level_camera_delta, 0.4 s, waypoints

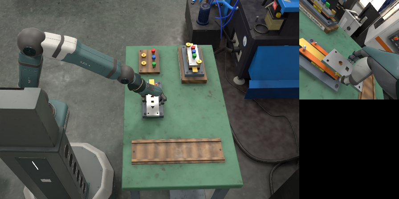R 22 1080 801, 0 100 0, 100 0 3, 50, tips 15 14 125, 24 79 125, 6 79 126. Base. Camera 1171, 1 80 60, 100 -1 0

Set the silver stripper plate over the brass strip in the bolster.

R500497500500500500485t502530493i499485497m499484496 B574500499
